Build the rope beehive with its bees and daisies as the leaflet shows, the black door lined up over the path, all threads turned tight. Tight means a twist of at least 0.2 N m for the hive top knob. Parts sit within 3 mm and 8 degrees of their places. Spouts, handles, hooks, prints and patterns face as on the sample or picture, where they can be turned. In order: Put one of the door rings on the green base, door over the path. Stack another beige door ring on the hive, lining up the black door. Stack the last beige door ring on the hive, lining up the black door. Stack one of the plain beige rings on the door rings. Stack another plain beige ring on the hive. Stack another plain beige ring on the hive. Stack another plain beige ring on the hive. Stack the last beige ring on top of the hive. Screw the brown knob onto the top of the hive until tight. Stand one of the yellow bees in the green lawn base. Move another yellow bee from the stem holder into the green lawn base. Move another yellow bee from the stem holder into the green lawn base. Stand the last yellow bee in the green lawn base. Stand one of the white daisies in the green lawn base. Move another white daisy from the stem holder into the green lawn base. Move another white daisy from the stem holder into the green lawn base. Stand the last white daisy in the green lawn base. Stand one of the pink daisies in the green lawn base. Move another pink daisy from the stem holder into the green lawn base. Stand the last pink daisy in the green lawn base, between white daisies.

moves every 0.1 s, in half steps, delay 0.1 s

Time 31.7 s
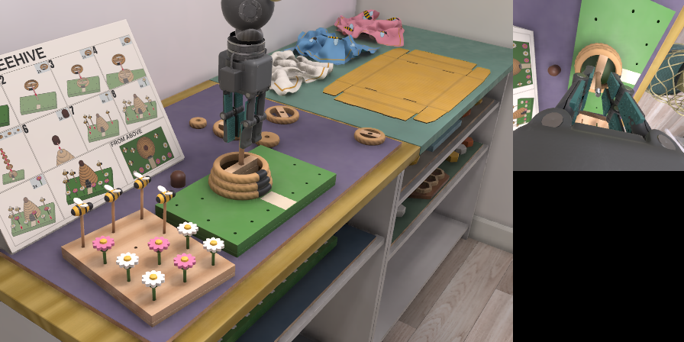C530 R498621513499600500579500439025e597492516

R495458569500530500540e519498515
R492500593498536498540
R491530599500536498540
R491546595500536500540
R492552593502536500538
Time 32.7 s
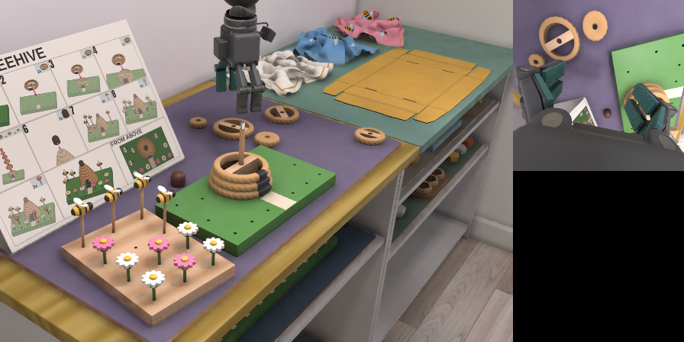C530 R495632559500600500532500405105e588507530

R492562587502528500500
R495564579502528500500e472556532
R496562564502524502500
R497552540502516502500
R497534516502508502500
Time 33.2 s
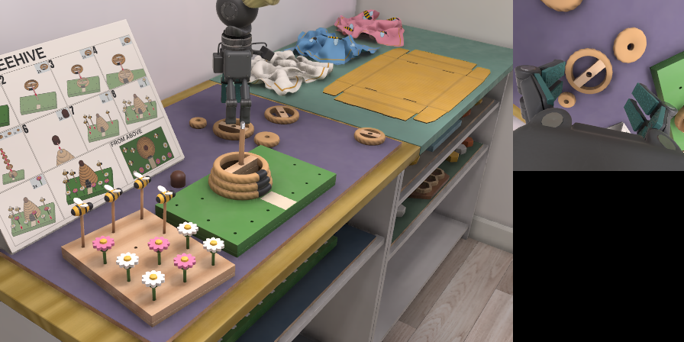C530 R494649580500600499508499400105e581521538

R498514500502504500500
R502502498
hold
hold
R498510500
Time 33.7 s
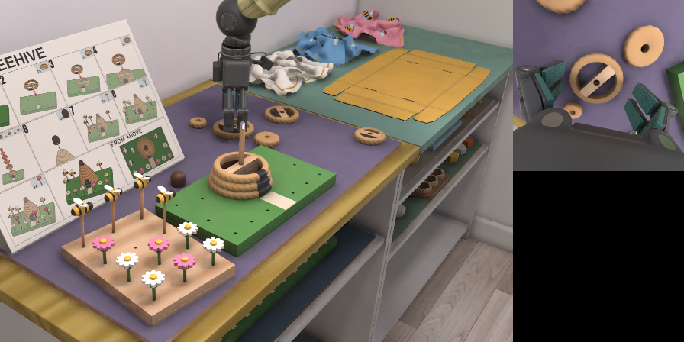C530 R494652581500600500505500400105e580523538

R498522502
R498528504
R500524502
R500512500
R500502498
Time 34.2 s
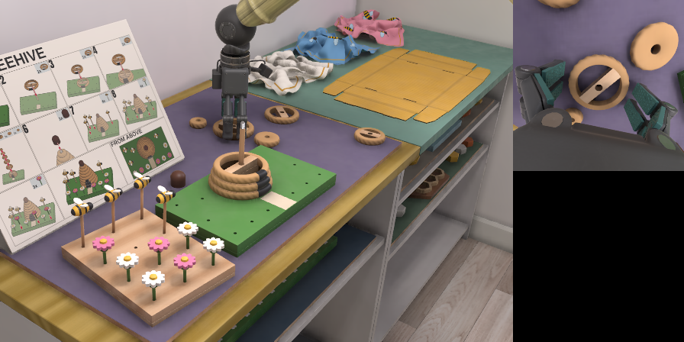C530 R494658582500600500506500400105e578526539

hold
R502500498500500502474
hold
R500498500500500500500
hold
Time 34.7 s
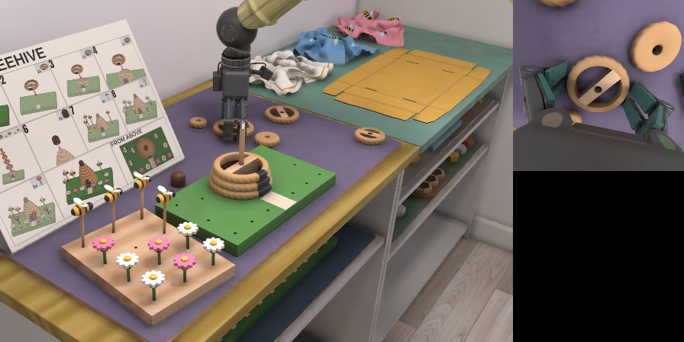C530 R494658582500600500506500400093e578526540

hold
hold
R500486498
R500470496500498500500
R501444488500486500500
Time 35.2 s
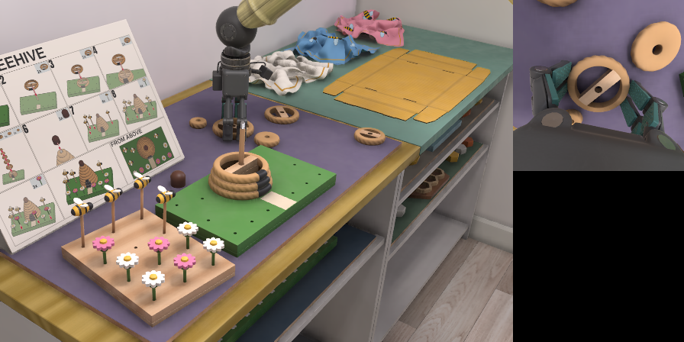C530 R493656582500600500506500400092e579524539

R502424478500474500500
R503414456500466500500
R506420435500460498500
R507428421500456498500
R506436415500456500500
